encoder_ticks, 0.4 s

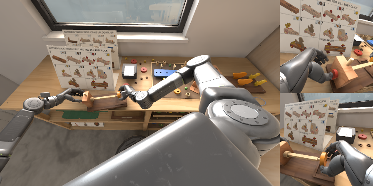R joints 68 45 -111 126 -9 -67 149, 418 -72 75, 33 59 -73, 92 -38 11, 41, tips 15 20 124, 21 78 126, 4 74 125, -12 70 121, -27 72 109. L joints 43 44 -52 77 107 -44 -1, 523 153 63, -23 -70 -67, -95 31 0, 40, tips 15 -19 125, 21 -75 125, 4 -75 125, -12 -75 122, -27 -77 110. Torso joints 324. Base. Head -27 55. Camera 65 -32 603, 49 -26 -83, -46 -89 1
2822,2564,790,3485,1940,1288,3748,41,15,20,124,21,78,126,4,74,125,-12,70,121,-27,72,109,2535,2544,1461,2929,3260,1542,2035,40,15,-19,125,21,-75,125,4,-75,125,-12,-75,122,-27,-77,110,324,0,0,2048,1738,2679

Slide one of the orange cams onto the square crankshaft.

2831,2503,796,3455,1969,1263,3750,27,16,23,124,21,72,125,4,75,125,-12,70,121,-27,72,109,2535,2544,1461,2930,3259,1544,2036,40,16,-19,124,22,-74,125,4,-75,125,-12,-76,122,-27,-77,110,324,0,0,2048,1738,2679
